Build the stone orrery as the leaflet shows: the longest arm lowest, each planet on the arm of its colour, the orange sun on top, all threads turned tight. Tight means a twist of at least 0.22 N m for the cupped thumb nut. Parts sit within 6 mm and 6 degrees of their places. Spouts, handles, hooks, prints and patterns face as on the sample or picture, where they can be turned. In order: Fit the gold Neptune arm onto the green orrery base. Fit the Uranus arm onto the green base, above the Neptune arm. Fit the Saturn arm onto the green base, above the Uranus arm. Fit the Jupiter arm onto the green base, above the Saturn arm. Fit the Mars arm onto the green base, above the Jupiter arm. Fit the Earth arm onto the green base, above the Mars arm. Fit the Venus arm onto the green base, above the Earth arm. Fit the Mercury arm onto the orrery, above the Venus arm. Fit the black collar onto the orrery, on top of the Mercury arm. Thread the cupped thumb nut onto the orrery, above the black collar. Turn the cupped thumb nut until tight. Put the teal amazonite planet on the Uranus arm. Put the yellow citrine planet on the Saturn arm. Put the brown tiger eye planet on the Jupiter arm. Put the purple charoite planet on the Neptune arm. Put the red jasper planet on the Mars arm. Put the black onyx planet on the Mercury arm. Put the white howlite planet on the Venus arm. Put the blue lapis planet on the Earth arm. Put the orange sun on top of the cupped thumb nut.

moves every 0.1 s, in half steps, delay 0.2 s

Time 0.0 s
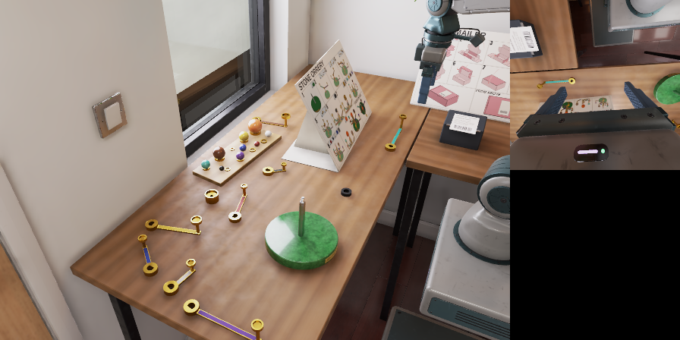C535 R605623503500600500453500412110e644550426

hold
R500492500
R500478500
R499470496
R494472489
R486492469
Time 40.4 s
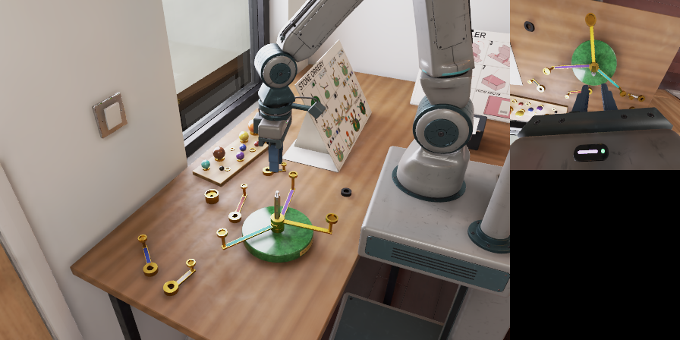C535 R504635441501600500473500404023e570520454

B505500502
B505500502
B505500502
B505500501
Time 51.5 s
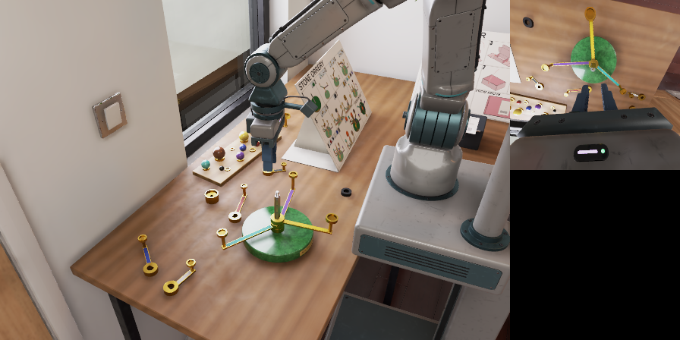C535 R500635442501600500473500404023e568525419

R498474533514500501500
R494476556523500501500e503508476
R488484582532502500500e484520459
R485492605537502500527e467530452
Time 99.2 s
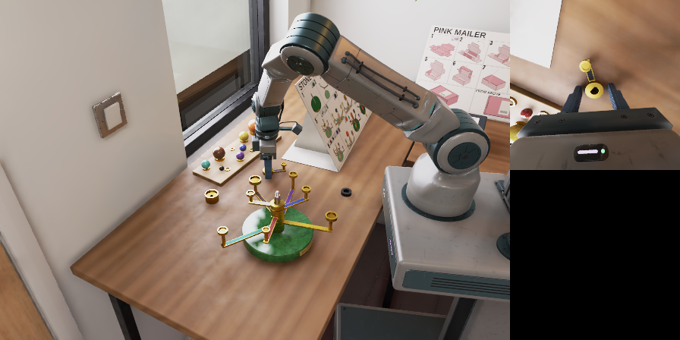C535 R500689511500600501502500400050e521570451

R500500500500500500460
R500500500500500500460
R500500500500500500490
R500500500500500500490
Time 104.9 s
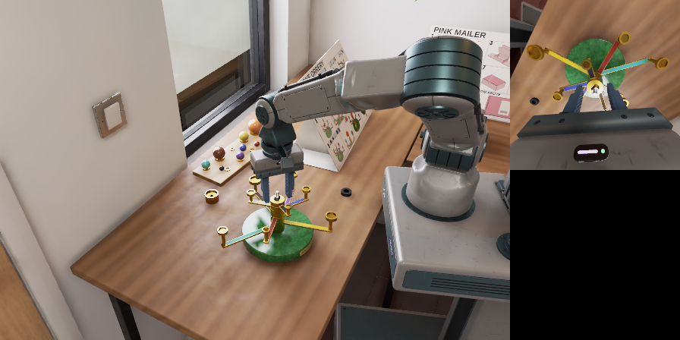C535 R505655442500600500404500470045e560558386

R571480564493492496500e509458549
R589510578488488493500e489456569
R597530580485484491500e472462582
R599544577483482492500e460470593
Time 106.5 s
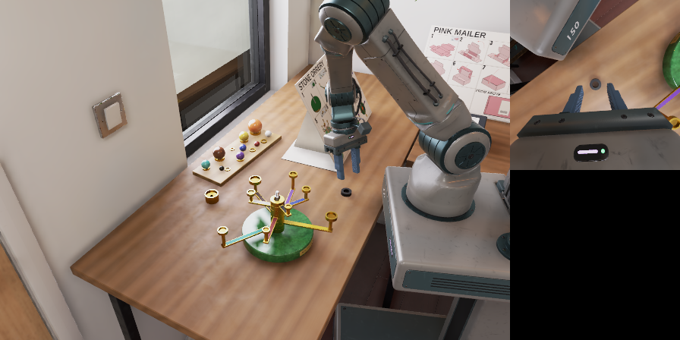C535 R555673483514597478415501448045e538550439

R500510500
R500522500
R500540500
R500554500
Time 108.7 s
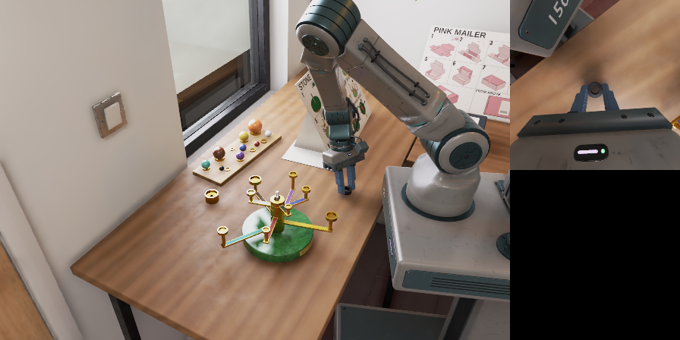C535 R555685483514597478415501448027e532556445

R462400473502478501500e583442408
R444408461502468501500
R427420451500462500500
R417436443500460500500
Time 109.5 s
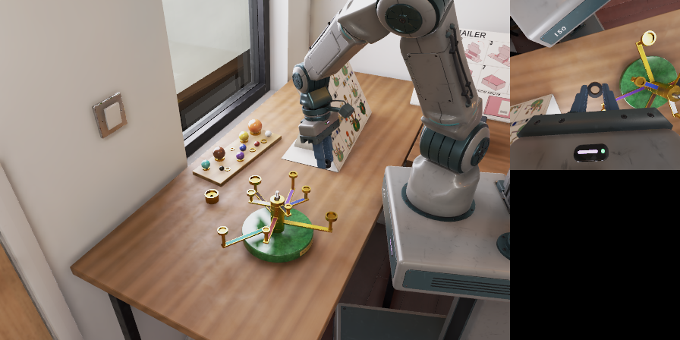C535 R532652467520597487444501417027e558542415

R407486436498468499500e480524470
R414494442498476501500e473526474
R430502452498484501500e474526478
R452506467498492501500
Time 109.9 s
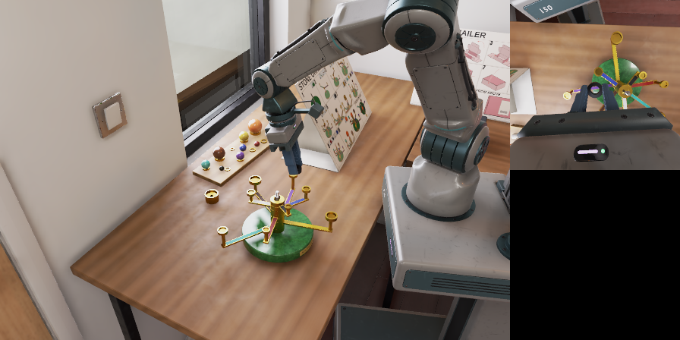C535 R512648453525597493467501406027e554547408

R470510481
R487506491500498500500
hold
hold
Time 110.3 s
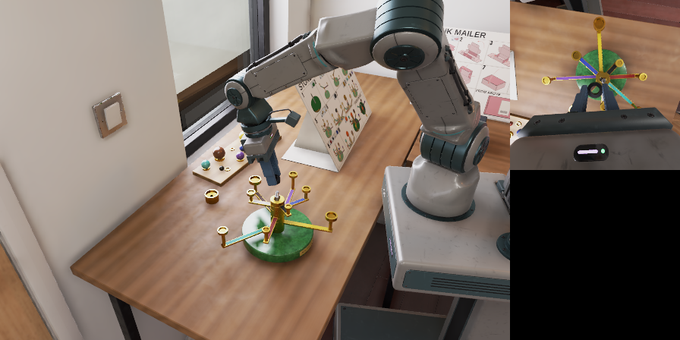C535 R502649446525597493473501404027e550550406

R501500502
hold
hold
R506500490
R510502483
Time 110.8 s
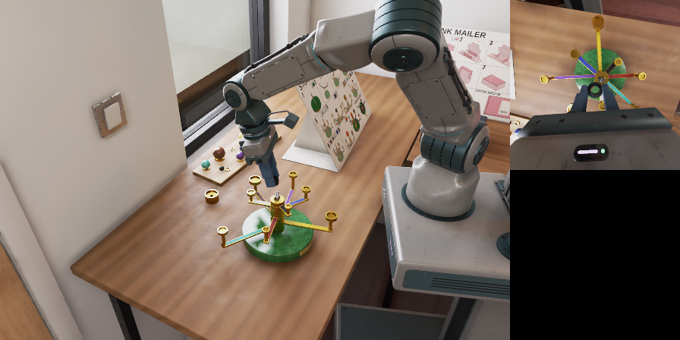C535 R502649446525597494473501404027e550550406

R513512478
R511520479
R505524488
R503522495
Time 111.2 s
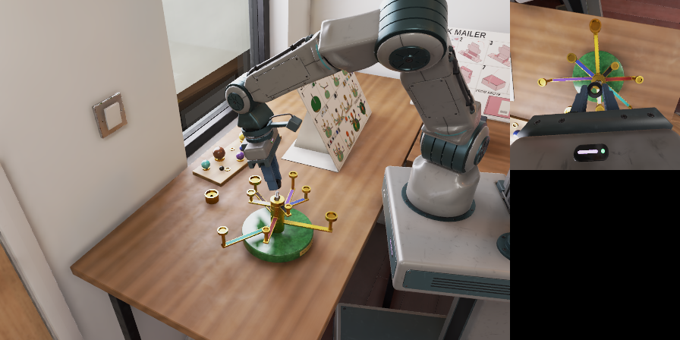C535 R504651443525597494473501404027e552550404

R502522499
R500520500
R498516501
R500512500
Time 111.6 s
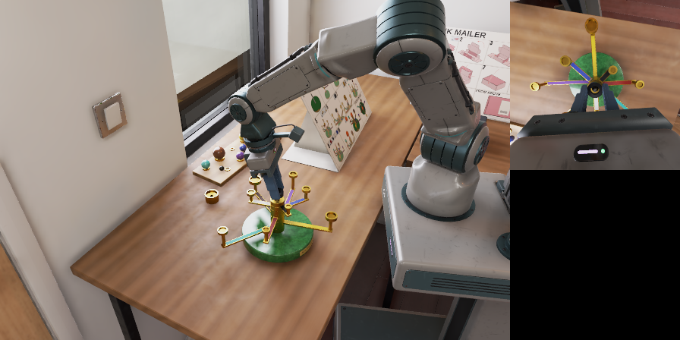C535 R505656441525597494473501404027e550552403

hold
hold
hold
R500500500500500500512
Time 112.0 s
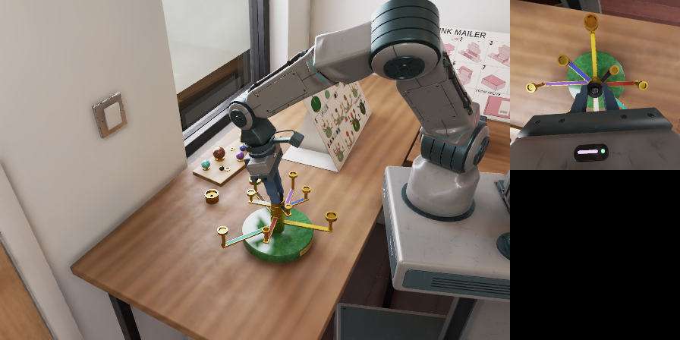C535 R505658441525597494473501404027e550552403

hold
hold
hold
R501494502
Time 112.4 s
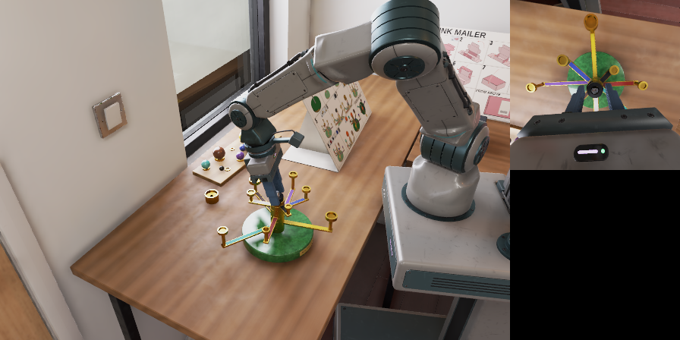C535 R505658441525597494473501404039e550552403

R501482502
R495466503500498500500e515490502
R488454509499494502500e515486509
R473458524495482505500e501488520
R455472541491464506500
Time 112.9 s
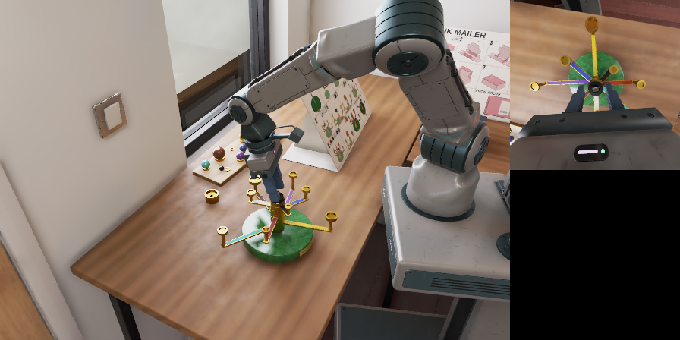C535 R504653442525597494474501403039e552550404

R439492553490446509500
R432508557489432513500
R434518557488424516516e455512551
R438522554490422515500e459514548
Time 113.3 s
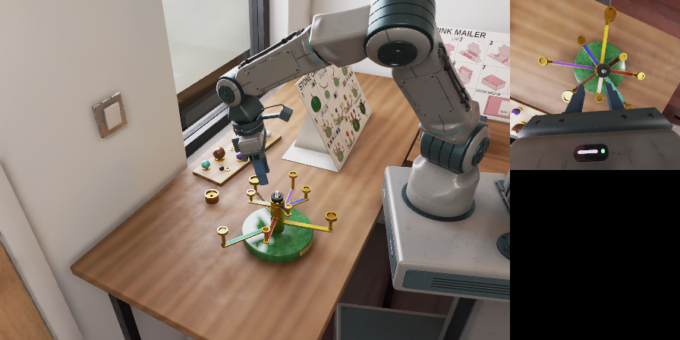C535 R494648451521598495505493400039e546550413

R441526551491420515500e463514547
R442528548491418515500e465516548
R444530548493418514500e468518550
R444534548495418514500e468520550
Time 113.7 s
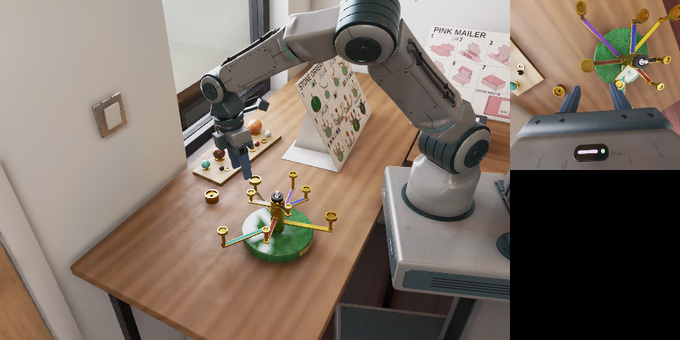C535 R480653462513599497560489421055e537554424

R442540548497420513500e466526550
R440546549499424513500e462532551
R448552545501436510500e463536547
R458552538500450508500e467536540
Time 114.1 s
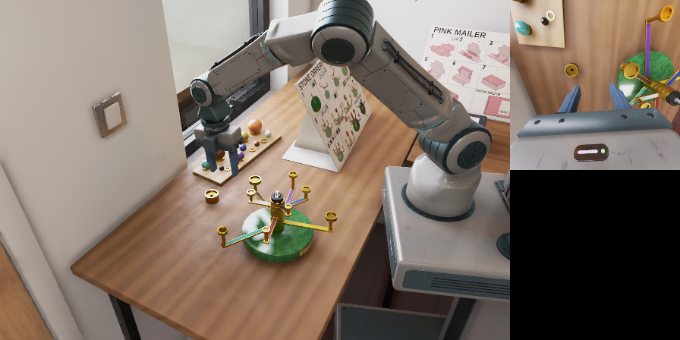C535 R468661472506600499595494469055e529560435

R472546526500468506500
R483536515501484504500
R493522504501494502500
R498510501
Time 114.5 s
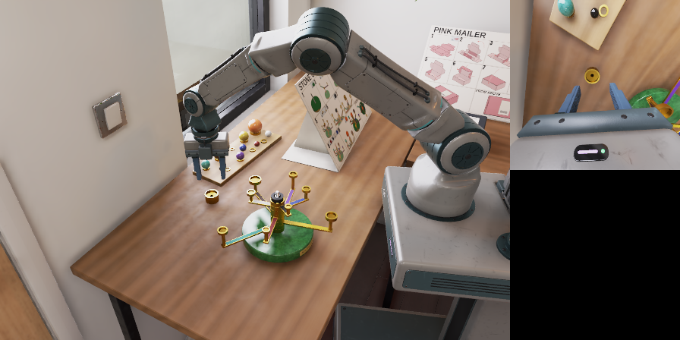C535 R460672479501600499600499501055e523566442

hold
hold
hold
R500514500
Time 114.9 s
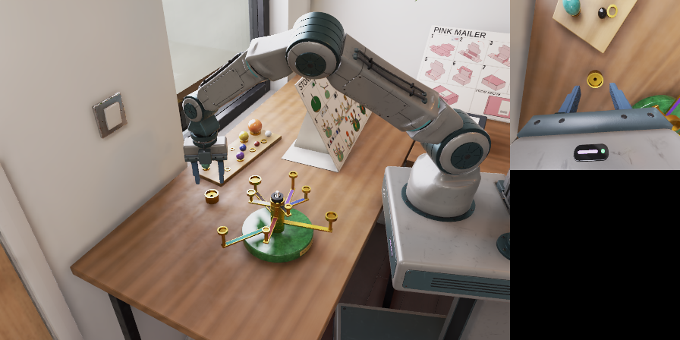C535 R459674480500600500600500503055e522567442

R500532500
R500552500
R500560500
R502550499
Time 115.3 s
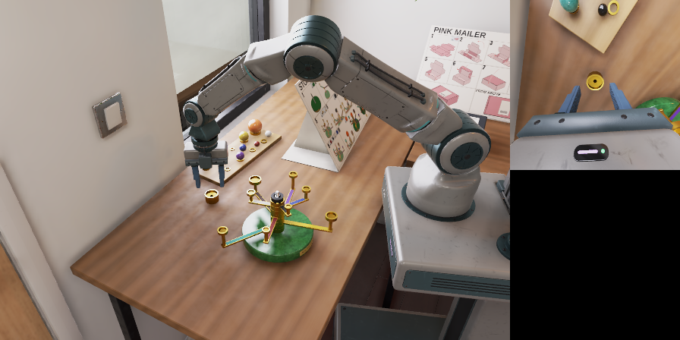C535 R459680479500600500600500502055e520570443

R500530500
R500512500
hold
hold
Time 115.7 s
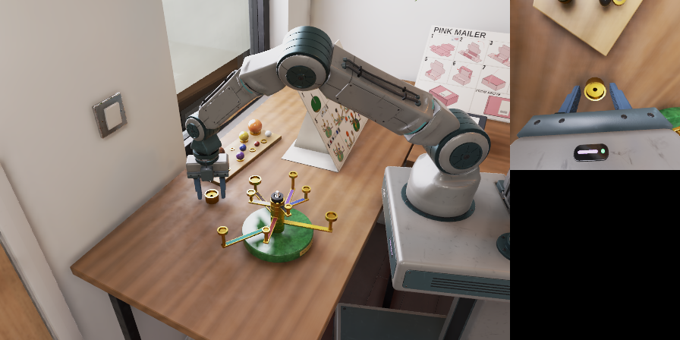C535 R459688480500600500600500502055e518574444

R500500500500500500460
R500500500500500500460
R500500500500500500460
R502500499500500500490
R502500499500500500490
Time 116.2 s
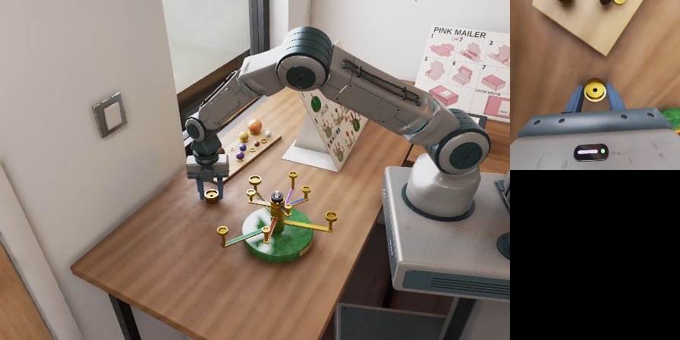C535 R459688480500600500600500502038e518574444

R500500500500500500490
hold
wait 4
R500486500
R502468499500498500500e510484489
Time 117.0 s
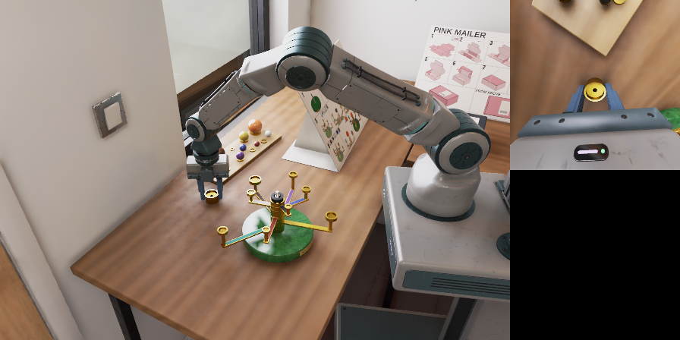C535 R459688479501600500600499502038e518574444

R511444495500492500500
R521424486502482499500
R542408470504470499500
R561406455504460499500
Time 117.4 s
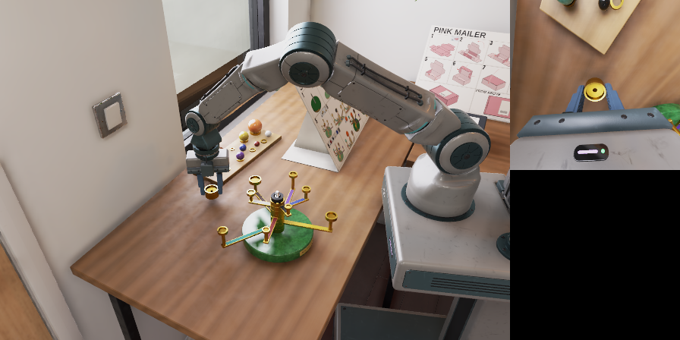C535 R461680479500600500600500507038e523567441

R574412443503452497500
R581422439503444495500e589422470
R586434434502440493500
R591444429503438495500
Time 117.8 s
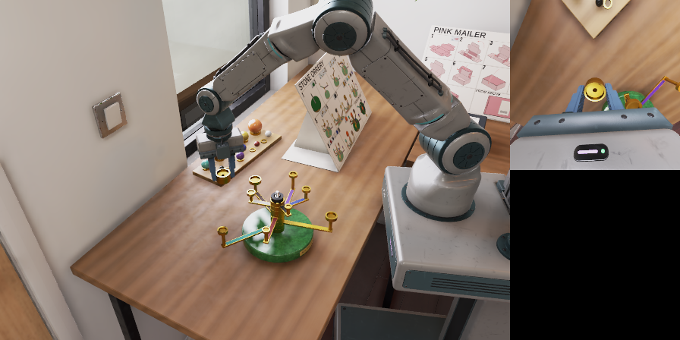C535 R474660469501600503593498537038e541548436

R595454428499440496500
R596464431497444497500
R588478442495454497500
R575490454494466500500
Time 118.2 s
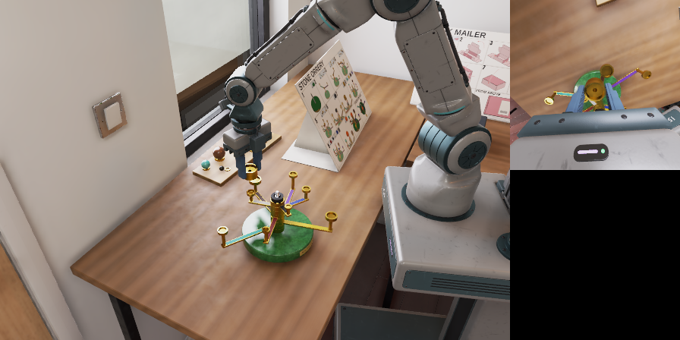C535 R494649454501600504568496573038e563535435

R552502470494480502500
R533506483496490501500
R514506492
hold
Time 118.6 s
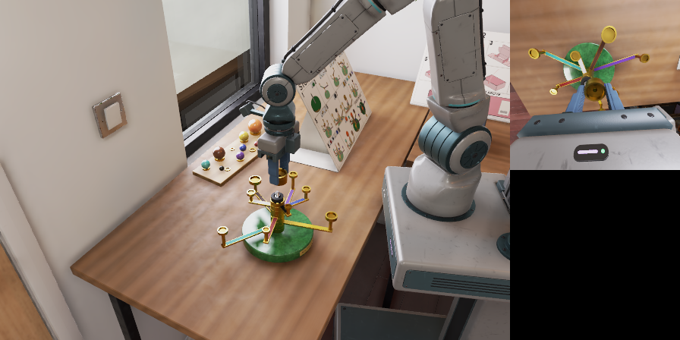C535 R508647446500600501550499586038e574531438

hold
hold
R492500494
R484502488
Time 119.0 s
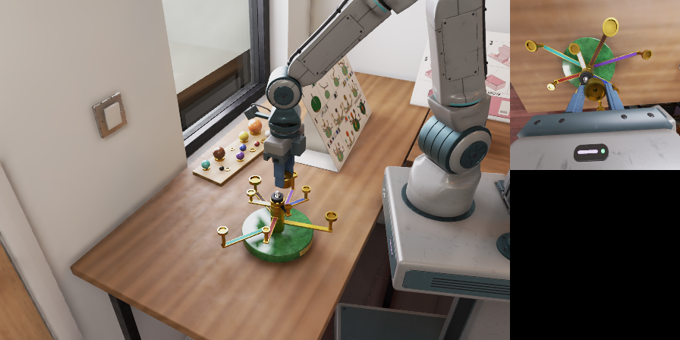C535 R509648445501600500550499587038e574531438

R481508484
R482514486
R489516490498498501500
R495514497
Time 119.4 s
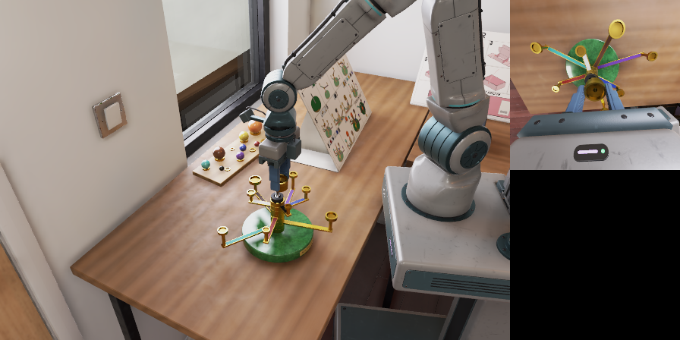C535 R505650442501600500550499587038e570532436

R500512500
R500510500
R500508500
hold
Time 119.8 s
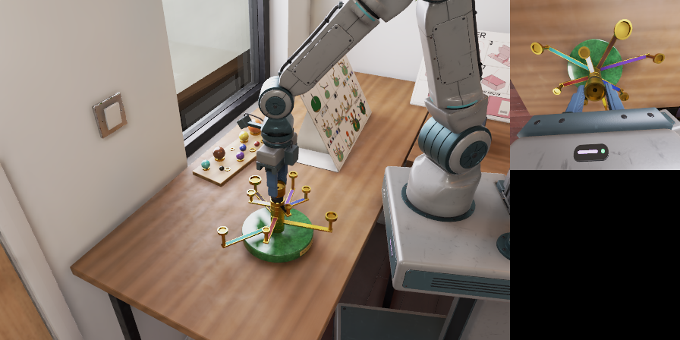C535 R505652442501600500549500587038e568533435

R501502502
hold
hold
R501500502500522500500e499502488
R501500502500548500500
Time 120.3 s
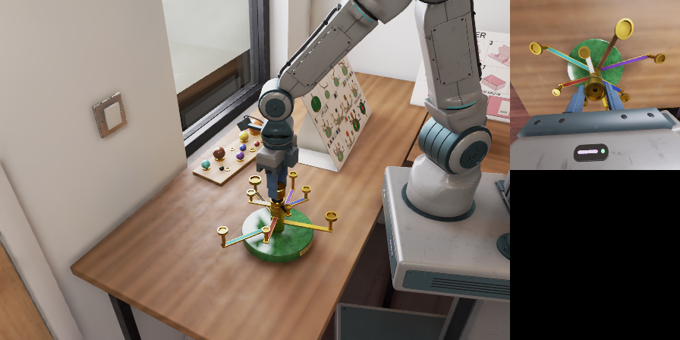C535 R505653441501600500549500587038e568533435

R501500502500580500500
R501500502500604500500
R501500502500616500500
R501500502500618500500e499504473
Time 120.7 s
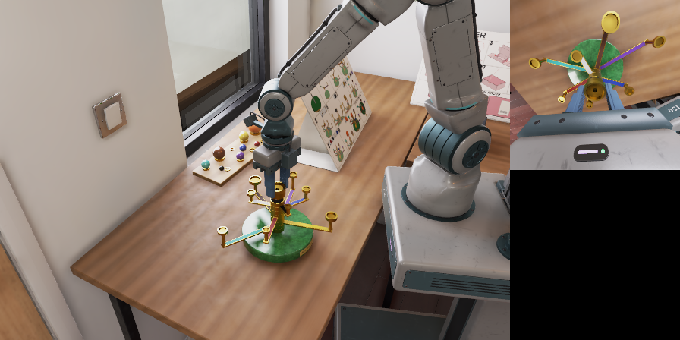C535 R505653441500600499581500558038e568533432

R501500502502616499500
R501502502502616499500
R501502502500618500500
R501502502500618500500e497508466
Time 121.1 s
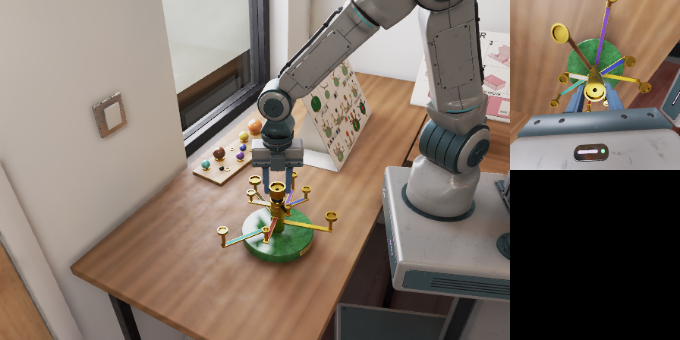C535 R505653441500600500597500476038e567534427

R500502500500616500500
R500502500500616500500
R500502500500618500500e495516456
R501502502500618500500
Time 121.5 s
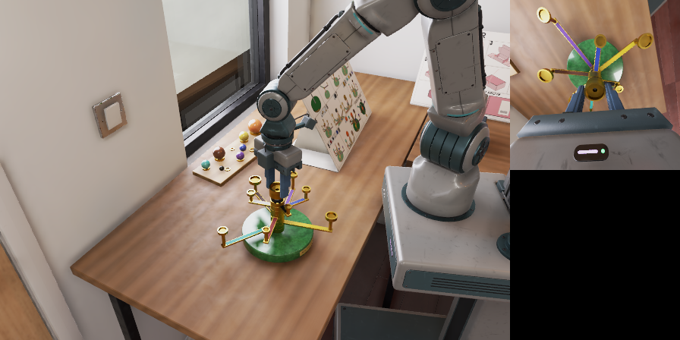C535 R504653441500600500545500411038e567536420

R501502502500616500500e493522448
R501502502500616500500
R501502502500618500500
R501502502500618500500e488534439
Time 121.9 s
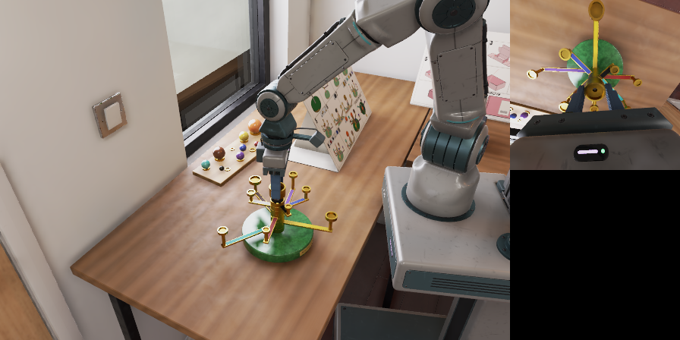C535 R504653442500600500461500408038e566540409

R501500502500618500500
R501500502500618500500
R501500502500616500500e485548436
R501500502500616500500
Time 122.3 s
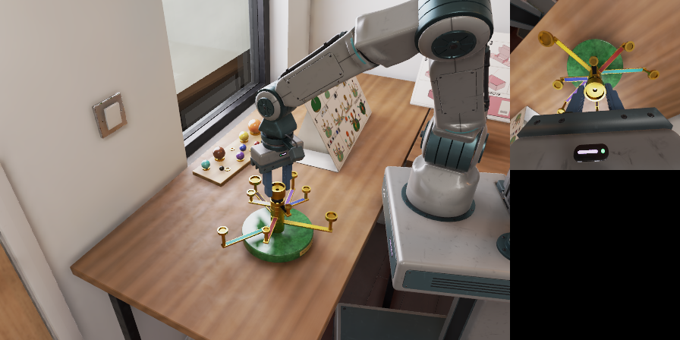C535 R504653442500600500404500471038e564547397

R501500502502616499500
R501500502502612499500
R501500502502592499500e487546458
R501500502500564500500
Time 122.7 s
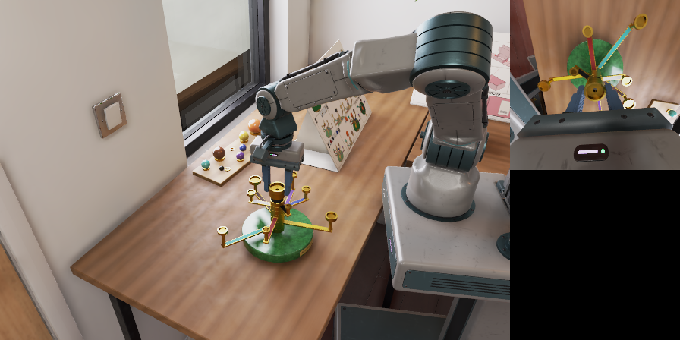C535 R504653441500600500415500553038e561558385

R501500502500534500500
hold
hold
R499500502500498500510
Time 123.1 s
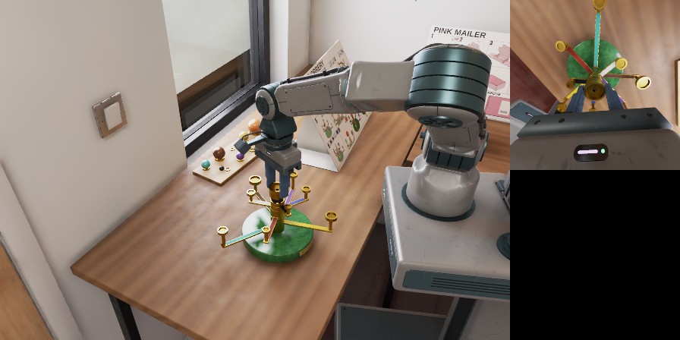C535 R504653441500600500443500582038e559562382

hold
hold
hold
R502500499500496500500
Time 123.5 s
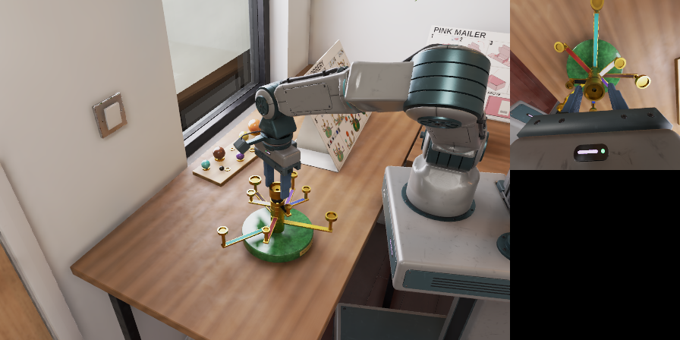C535 R504653442500600500443500582048e559562382

R502500499500480500500
R501500498500456500500
R500500500500426500500e509472527
R501500502500400500500
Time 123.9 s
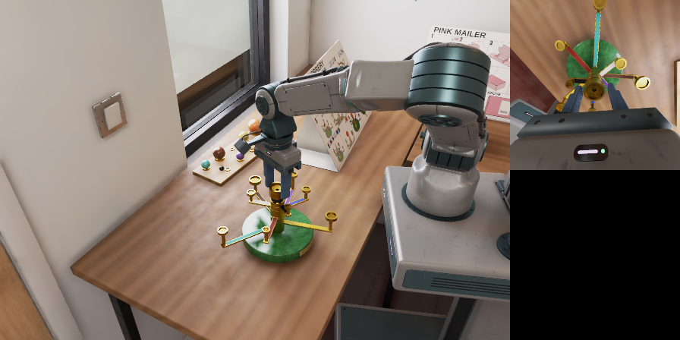C535 R504653442500600500434500575048e560559384

R500500500500390500500
R500500500500388500500
R501500502500386500500e511458551
R500498500500386500500
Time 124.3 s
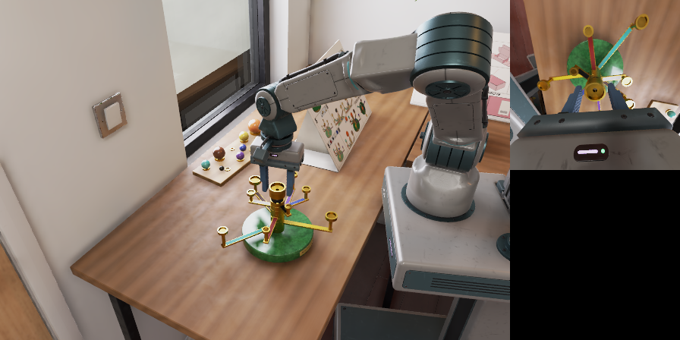C535 R504653442500600500401500513048e563550394

R500500500500388500500
R500500500500388500500
R500500500500388500500e508472554
R500498500500388500500
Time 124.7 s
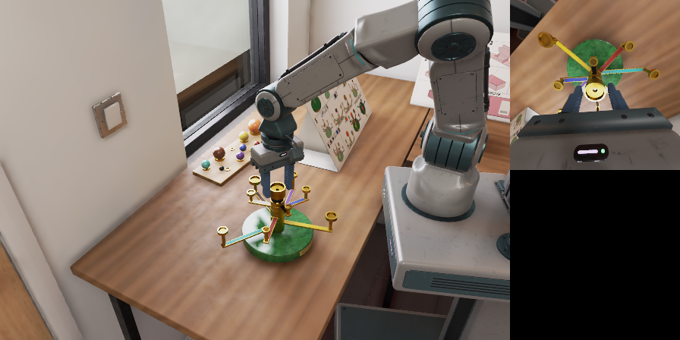C535 R504653442500600500424500435048e565542406

R500500500500388500500
R499500502500386500500e503482545
R500500500500386500500
R499500498500388500500
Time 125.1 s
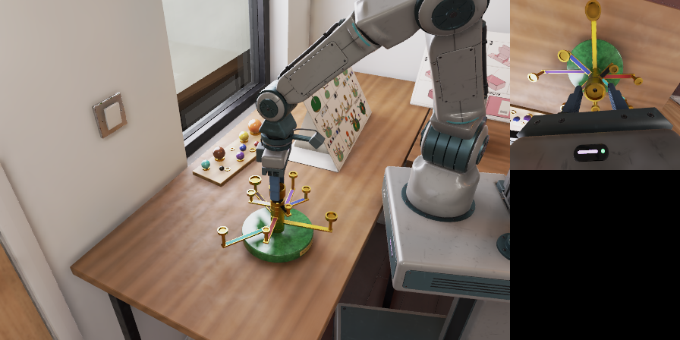C535 R504653442500600500498500400048e566537417

R500500500500388500500
R501498502500388500500e501492529
R500498500500388500500
R500500500500386500500
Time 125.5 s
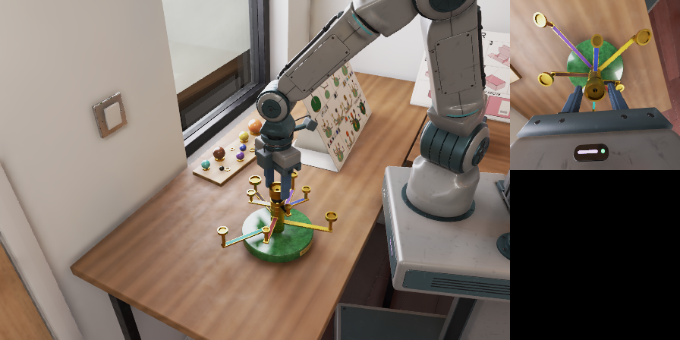C535 R504653442500600500573500432048e567535425

R501500502500386500500
R500500500500388500500
R499500498500388500500e502498516
R500500500500392500500
